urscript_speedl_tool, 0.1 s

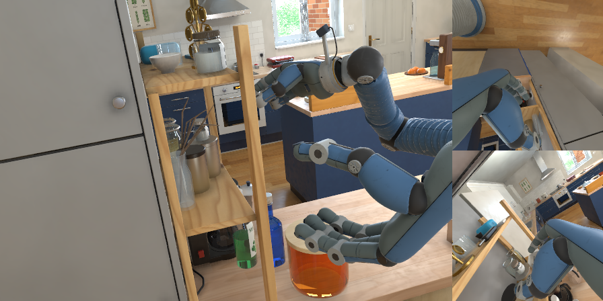R 37 244 1069, -93 38 1, 1 -1 100, 63, tips 27 14 198, 27 136 200, 11 70 120, -19 64 107. L 89 269 519, -74 -5 67, 1 -100 -6, 104, tips 27 -10 198, 37 -140 200, 7 -140 200, -22 -142 194. Camera 480, -4 34 94, 99 13 0

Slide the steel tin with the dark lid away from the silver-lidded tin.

speedl(in_tool([-0.079, 0.000, 0.032, 0.00, 0.00, 0.00]), a=5) # right
rq_move(150) # right
set_thumb([0.000, 0.000, 0.000]) # right
set_index([0.000, 0.000, 0.000]) # right
set_middle([0.000, 0.000, 0.000]) # right
set_ring([0.000, 0.000, 0.000]) # right
speedl(in_tool([0.005, -0.084, -0.001, 0.00, 0.00, 0.00]), a=5) # left
rq_move(81) # left
set_thumb([0.000, 0.000, 0.000]) # left
set_index([0.000, 0.000, 0.000]) # left
set_middle([0.000, 0.000, 0.000]) # left
set_ring([0.000, 0.000, 0.000]) # left
